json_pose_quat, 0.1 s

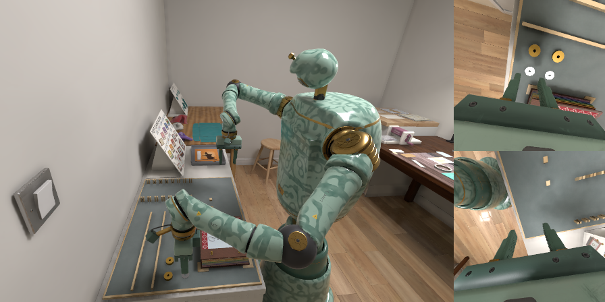R 358 -173 971, 1 0 -100, 100 1 1, 54. L 539 276 865, 0 0 -100, 1 -100 0, 36. Base. Camera 504 763 1462, -13 -90 -42, -99 13 5
{"right": {"position": [0.358, -0.173, 0.971], "rotation": [0.002, 0.705, 0.709, 0.002], "gripper": 0.054}, "left": {"position": [0.539, 0.276, 0.865], "rotation": [0.001, -1.000, -0.007, 0.001], "gripper": 0.036}, "base": [0.000, 0.000, 0.000]}

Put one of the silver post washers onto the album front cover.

{"left": {"position": [0.539, 0.276, 0.861]}}
